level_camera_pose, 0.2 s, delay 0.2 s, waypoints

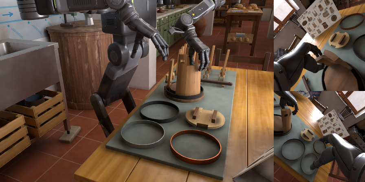R 38 222 809, 0 100 0, 98 0 -21, 96, tips 15 -12 123, 21 106 124, 4 106 125, -13 107 122, -28 104 102. L 276 339 1017, 3 100 -8, -60 8 79, 30, tips 15 -24 124, 24 -69 125, 6 -69 125, -10 -39 64, -22 -40 58. Base. Camera 1315, -1 41 91, 100 2 0
R510556452500600500598500479096t500500500i500500500m500500500r500500500l500500500 L569585504503600492440508579030t500500500i500500500m500500500r500500500l500500500 B500500500

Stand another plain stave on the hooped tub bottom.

R510556452500600500598500478096 L570579505501600492440507579029r500499502
